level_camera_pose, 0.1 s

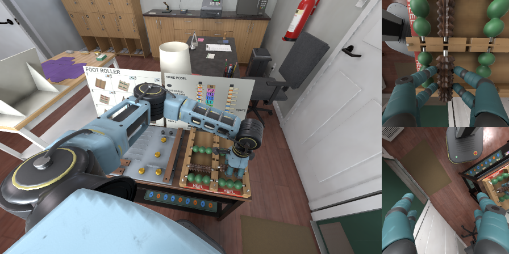R 396 288 -22, 0 100 0, -74 0 67, 112, tips 19 -66 131, 19 66 131, -19 66 131, -19 -66 131. L 161 520 236, 0 100 0, 16 0 99, 28, tips 19 22 131, 19 -22 131, -19 -22 131, -19 22 131. Base. Head 33 49. Camera 603, 0 75 66, 100 0 0
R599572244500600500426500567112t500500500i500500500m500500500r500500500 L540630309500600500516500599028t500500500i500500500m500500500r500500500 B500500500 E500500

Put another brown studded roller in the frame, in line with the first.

L540631309500600500516500599013t500491497i500515495m500516494r500484494
